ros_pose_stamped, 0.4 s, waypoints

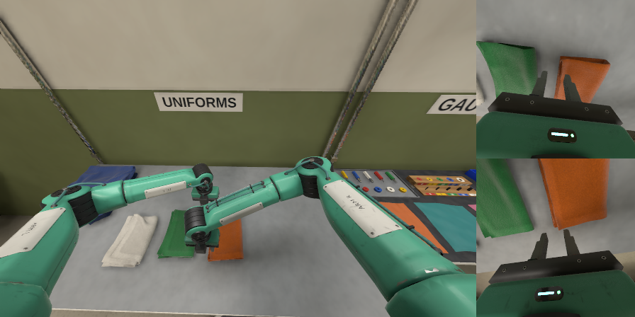R 390 121 903, 3 -1 -100, -4 -100 1, 33. L 571 141 901, -4 0 -100, -4 -100 0, 34. Base. Head 0 40. Camera 148 1 1561, 76 0 -65, 0 -100 0
right_pose: {position: {x: 0.3897, y: 0.1208, z: 0.9034}, orientation: {x: 1.000, y: -0.018, z: 0.014, w: 0.004}}
right_gripper: {position: 0.0334}
left_pose: {position: {x: 0.5708, y: 0.1412, z: 0.9006}, orientation: {x: 1.000, y: -0.018, z: -0.022, w: 0.001}}
left_gripper: {position: 0.0345}
base: {forward: 0.0000, left: 0.0000, turn_left: 0.000}
head: {pan: 0.000, tilt: 0.697}

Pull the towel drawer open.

right_pose: {position: {x: 0.3854, y: 0.1222, z: 0.9056}, orientation: {x: 1.000, y: -0.018, z: 0.018, w: 0.000}}
left_pose: {position: {x: 0.5666, y: 0.1421, z: 0.9032}, orientation: {x: 1.000, y: -0.018, z: -0.020, w: 0.001}}
base: {forward: -0.0778, left: 0.0160, turn_left: 0.000}
